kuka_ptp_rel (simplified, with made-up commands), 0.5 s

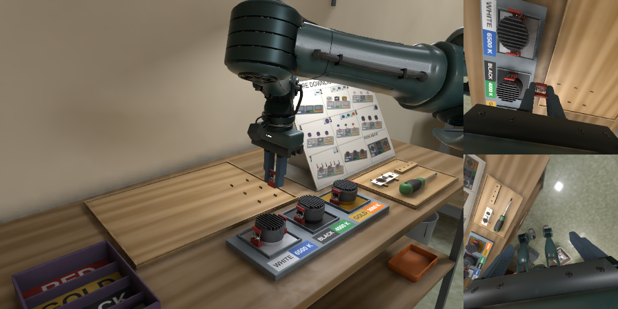R joints 118 36 -93 105 -64 97 -109, 399 -119 312, 0 0 -100, 0 -100 0, 110. L joints 57 113 -75 124 -89 69 -34, 246 484 100, 0 0 -100, 72 69 0, 21. Torso joints 396. Base. Camera -494 521 447, 93 7 -37, 8 -100 1

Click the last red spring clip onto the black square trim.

L: PTP_REL {A1 -2.14, A2 -10.83, A3 1.44, A4 12.05, A5 -9.91, A6 2.40, A7 24.81}
L: GRIP(0.0)
